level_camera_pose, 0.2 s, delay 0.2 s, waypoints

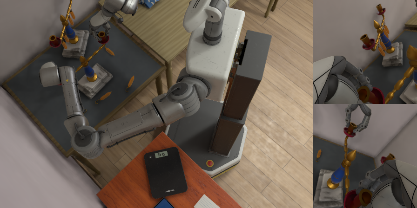R -360 1410 952, 0 100 0, -96 0 -29, 20, tips 16 33 134, 31 69 135, 6 70 135, -11 65 131. L -559 1408 723, 0 100 0, 53 0 -85, 21, tips 16 -33 134, 28 -69 135, 6 -71 136, -11 -65 131. Base. Camera 1702, -6 92 38, 100 7 0
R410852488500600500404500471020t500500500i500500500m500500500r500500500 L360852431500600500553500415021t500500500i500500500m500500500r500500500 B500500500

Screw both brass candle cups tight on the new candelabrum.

R410852488500600500404500473006t503523492i494487496m500493498r500501500 L360852431500600500550500413006t502477492i497513496m500508497r500499501
